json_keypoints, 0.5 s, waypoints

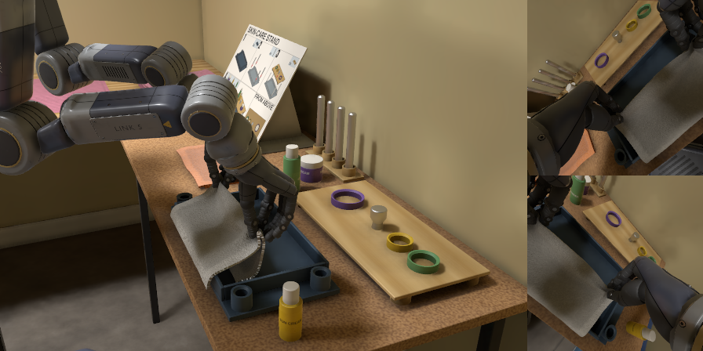R 401 -335 93, -12 -2 -99, 97 20 -12, 1, tips 15 36 126, 22 52 126, 4 53 126, -13 47 122, -27 49 109. L 401 -141 93, -12 3 -99, -97 21 13, 1, tips 15 -37 126, 21 -52 126, 5 -52 126, -13 -47 122, -28 -49 109. Base. Camera 131 -1024 521, 34 85 -41, 93 -37 -1
{"right": {"points": [415.6, -332.1, 211.9, 390.8, -336.7, 94.1, 411.2, -332.4, 91.5], "thumb": [14.9, 36.3, 125.8], "index": [22.0, 51.8, 126.1], "middle": [3.9, 52.9, 126.4], "ring": [-12.6, 46.6, 121.9], "little": [-27.2, 49.1, 109.2]}, "left": {"points": [415.8, -144.7, 212.4, 391.2, -139.2, 94.6, 411.1, -143.6, 92.0], "thumb": [15.3, -36.7, 125.5], "index": [21.5, -52.5, 126.3], "middle": [4.6, -52.1, 125.9], "ring": [-12.7, -46.7, 121.9], "little": [-27.7, -49.3, 109.4]}, "base": [0.0, 0.0, 0.000]}

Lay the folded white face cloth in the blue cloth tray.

{"right": {"points": [476.9, -329.5, 160.2, 439.4, -336.7, 46.0, 458.4, -332.7, 41.3], "thumb": [16.7, 56.8, 118.8], "index": [20.2, 40.1, 121.8], "middle": [4.3, 47.6, 123.9], "ring": [-12.6, 47.4, 121.9], "little": [-27.5, 49.3, 109.2]}, "left": {"points": [477.6, -147.9, 160.4, 439.8, -139.2, 46.4, 459.2, -143.5, 41.5], "thumb": [16.3, -54.8, 118.5], "index": [20.6, -41.2, 122.5], "middle": [4.0, -47.6, 123.6], "ring": [-12.7, -47.5, 121.9], "little": [-27.6, -49.3, 109.4]}, "base": [0.0, -0.1, 0.000]}
